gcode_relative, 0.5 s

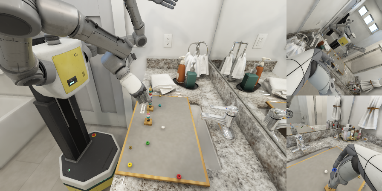R 600 -123 157, 37 28 -88, 64 -77 3, 3, tips 17 37 122, 19 65 123, 7 47 72, -10 44 64. L 609 230 551, 50 -85 -19, -77 -53 35, 104, tips 9 10 133, 25 -112 135, 7 -113 135, -11 -113 131. Base. Camera 717 -609 512, -23 80 -55, 97 26 -2

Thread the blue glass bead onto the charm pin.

T1 G91 G1 X3.1 Y1.8 Z-12.5 A0.0 B0.0 C0.0 S0.0
T2 G91 G1 X-0.3 Y0.0 Z0.1
